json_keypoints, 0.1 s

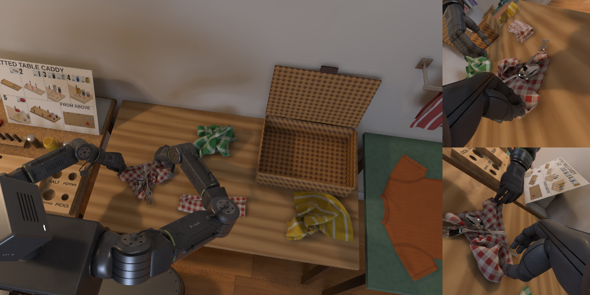R 505 -132 103, -1 0 -100, 38 93 0, 27, tips 13 19 104, 18 59 105, 3 59 105, -11 59 102, -23 61 91. L 470 58 46, 0 0 -100, -18 98 0, 0, tips 12 -35 105, 18 -44 106, 5 -43 106, -10 -38 102, -23 -40 92. Base. Camera -51 -435 1420, 45 6 -89, 15 -99 1
{"right": {"points": [505.6, -132.2, 222.9, 496.1, -154.0, 102.9, 513.8, -110.7, 102.8], "thumb": [12.7, 19.4, 104.2], "index": [17.6, 58.6, 104.9], "middle": [3.3, 59.1, 105.2], "ring": [-10.7, 58.9, 101.7], "little": [-23.5, 60.7, 91.4]}, "left": {"points": [470.3, 58.1, 165.8, 468.1, 67.9, 45.8, 471.7, 48.3, 45.8], "thumb": [12.1, -35.4, 105.0], "index": [18.3, -43.8, 106.0], "middle": [5.3, -43.0, 106.2], "ring": [-10.4, -38.3, 102.5], "little": [-22.8, -40.0, 91.7]}, "base": [0.0, 0.0, 0.000]}

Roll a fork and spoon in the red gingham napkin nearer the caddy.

{"right": {"points": [499.5, -121.2, 222.1, 492.0, -144.0, 102.2, 505.6, -98.8, 102.0], "thumb": [12.8, 19.2, 104.2], "index": [17.4, 59.4, 105.3], "ring": [-10.7, 58.8, 101.8], "little": [-23.3, 61.3, 91.4]}, "left": {"points": [474.0, 69.1, 159.1, 471.9, 79.0, 39.1, 475.5, 59.4, 39.1], "thumb": [17.2, -71.7, 83.5], "index": [15.4, -21.5, 94.9], "middle": [4.0, -31.5, 99.8], "ring": [-10.4, -38.9, 102.4], "little": [-23.2, -40.2, 91.7]}, "base": [-0.1, -0.1, 0.000]}
